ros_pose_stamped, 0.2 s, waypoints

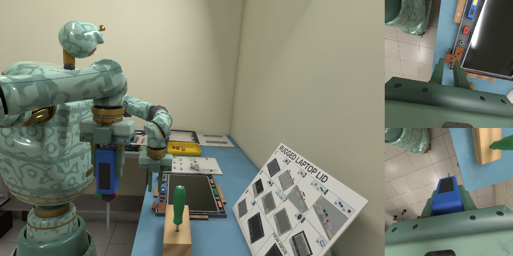R 363 -364 247, 0 0 -100, 100 1 0, 42. L 426 -86 79, 0 1 -100, 99 12 0, 21. Base. Camera 572 -924 488, -3 98 -21, 100 5 7
right_pose: {position: {x: 0.3633, y: -0.3640, z: 0.2470}, orientation: {x: 0.704, y: 0.710, z: 0.000, w: 0.003}}
right_gripper: {position: 0.0418}
left_pose: {position: {x: 0.4264, y: -0.0857, z: 0.0793}, orientation: {x: -0.664, y: -0.748, z: -0.005, w: 0.004}}
left_gripper: {position: 0.0213}
base: {forward: 0.0000, left: 0.0000, turn_left: 0.000}

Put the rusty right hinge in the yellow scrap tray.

right_pose: {position: {x: 0.3636, y: -0.3633, z: 0.2482}, orientation: {x: 0.703, y: 0.711, z: -0.002, w: 0.001}}
right_gripper: {position: 0.0319}
left_pose: {position: {x: 0.4263, y: -0.0976, z: 0.0579}, orientation: {x: -0.670, y: -0.742, z: -0.003, w: -0.001}}
base: {forward: -0.0001, left: -0.0007, turn_left: 0.000}
